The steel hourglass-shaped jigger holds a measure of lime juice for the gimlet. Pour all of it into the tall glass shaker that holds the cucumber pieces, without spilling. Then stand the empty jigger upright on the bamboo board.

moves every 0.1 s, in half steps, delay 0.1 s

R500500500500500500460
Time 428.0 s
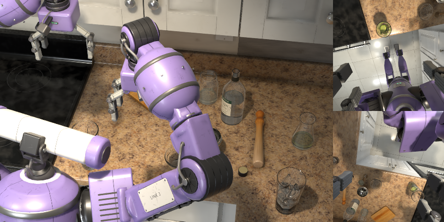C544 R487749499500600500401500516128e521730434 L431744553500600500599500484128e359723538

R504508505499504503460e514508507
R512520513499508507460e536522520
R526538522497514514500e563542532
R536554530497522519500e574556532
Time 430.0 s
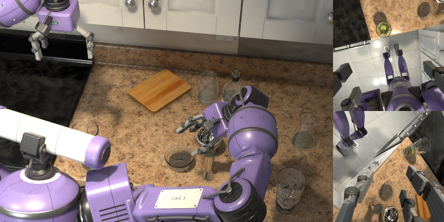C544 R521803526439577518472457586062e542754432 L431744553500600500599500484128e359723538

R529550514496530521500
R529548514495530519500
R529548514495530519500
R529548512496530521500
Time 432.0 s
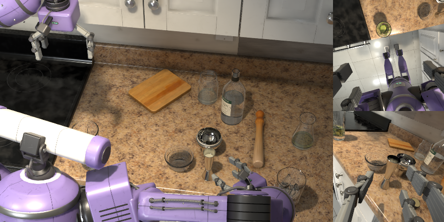C544 R547849530453534581586495551062e547763434 L431744553500600500599500484128e359723538

R506508498500508504500
hold
hold
R497502503
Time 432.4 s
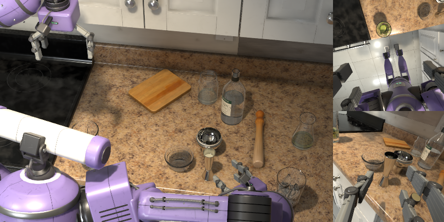C544 R548851530456533584588498547062e548764434 L431744553500600500599500484128e359723538

R492516516
R484530535
R477540550
R471542562
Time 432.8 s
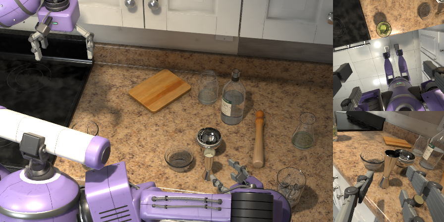C544 R546855535456533584588498547062e550766438 L431744553500600500599500484128e359723538

R468542563
R468538563
R472530553
R475522545500500500460
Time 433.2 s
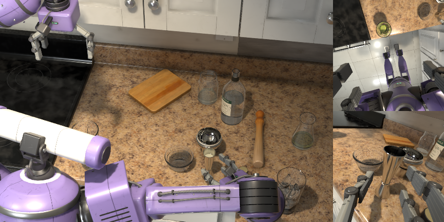C544 R539864549456533583588498547062e555772451 L431744553500600500599500484128e359723538

R482514531500502500460
R489510522498502501460
R494504511
R497500503500500500466
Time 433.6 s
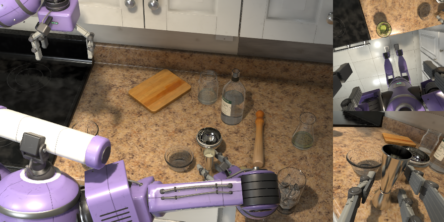C544 R535867555456533584588499547047e557775458 L431744553500600500599500484128e359723538

hold
R502500499500500500490
R502500499500500500490
R500500500500500500490
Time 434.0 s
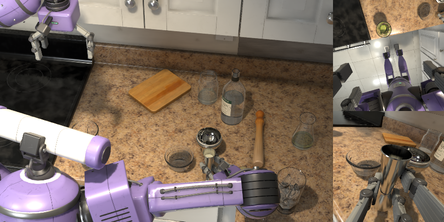C544 R535867555456533584588498547028e557775458 L431744553500600500599500484128e359723538

hold
hold
R500484500
R498468501
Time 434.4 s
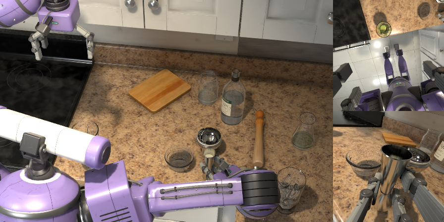C544 R535867555456533584588499547028e557775458 L431744553500600500599500484128e359723538

R494446500
R488428503502498499500
R478414509502496499500
R467410514500494500500
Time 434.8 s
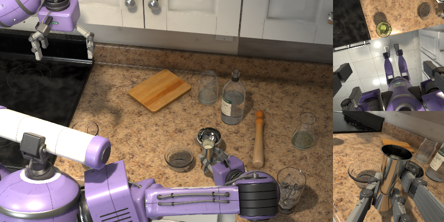C544 R533854556456533583588498547028e555771449 L431744553500600500599500484128e359723538

R454412519500490500500
R445418523501488502500
R435428527501486502500
R428436530501484502500
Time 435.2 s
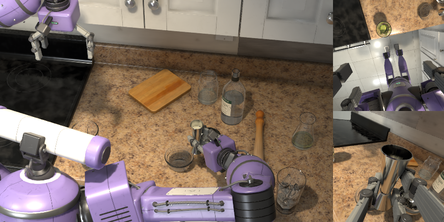C544 R523835560450534580584498554028e551766442 L431744553500600500599500484128e359723538

R420448533501482502500
R415456535500482500500
R410466535502482499500
R409474535503484501500
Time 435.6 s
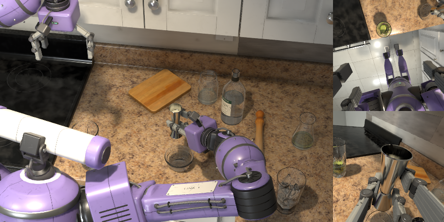C544 R505824568440534572577498564028e552765447 L431744553500600500599500484128e359723538

R407484536501484502500
R408492538500484500500
R408502538500484500500
R408510538500486500500
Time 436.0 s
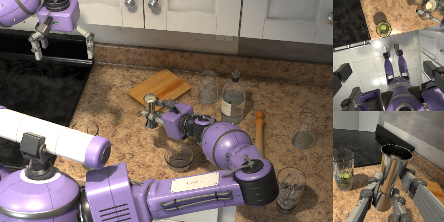C544 R484821576431533565568498573028e555770460 L431744553500600500599500484128e359723538

R409518537500488500500
R410524535500490500500
R418532532501492502500
R430536529
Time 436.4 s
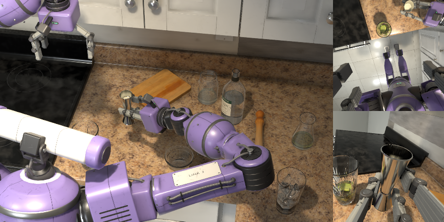C544 R465826584426533558561498579028e557779479 L431744553500600500599500484128e359723538

R448534521500498500500
R467524514
R485514506
hold
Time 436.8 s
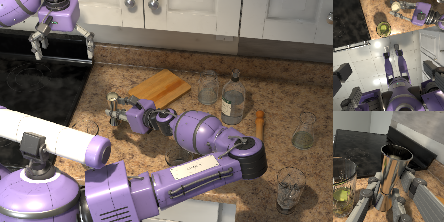C544 R454832588425533557560498580028e554785494 L431744553500600500599500484128e359723538

hold
hold
R494498496510496492500
R489496494521490483500
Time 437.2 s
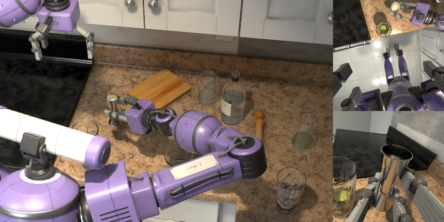C544 R454832588425533557560497580028e554785494 L431744553500600500599500484128e359723538

R482494494527488480500
R476494495527488480500
R471494497527488480500
R471492497528488478500
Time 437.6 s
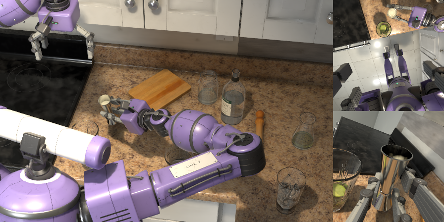C544 R450831587425533557550473582028e554784495 L431744553500600500599500484128e359723538

R471492499528488478500
R473492498527488480500
R478496498527488480500
R484498502528488480500
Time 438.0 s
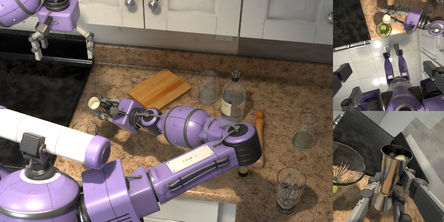C544 R444830586425533557536449578028e551780500 L431744553500600500599500484128e359723538

R489500505528488478500
R493504505526488479500
R498512505527488480500
R498520505527488480500e501522508 Le501500502
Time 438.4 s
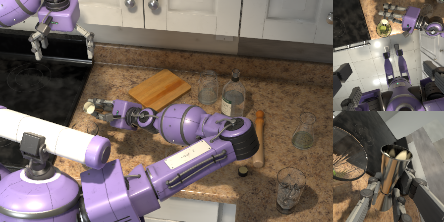C544 R441830587425533557520429568028e549777503 L431744553500600500599500484128e359723538

R498518505528488480500e499516509
R495510504528488480500e494504511
R494502502527488480500e495492509
R494494500526488479500
